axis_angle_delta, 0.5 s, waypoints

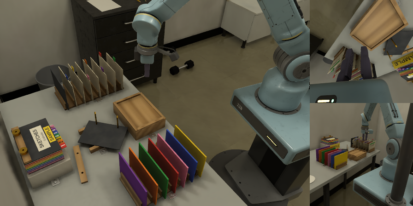R 506 -206 946, -1 0 -100, 41 91 0, 17. Base. Camera 806 508 1507, -32 -67 -67, -92 39 5

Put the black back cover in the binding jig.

position: 13.8 7.5 -7.8; rotation: 0.04 -0.02 -1.00 9.5
base: 0.0 0.0 0.0
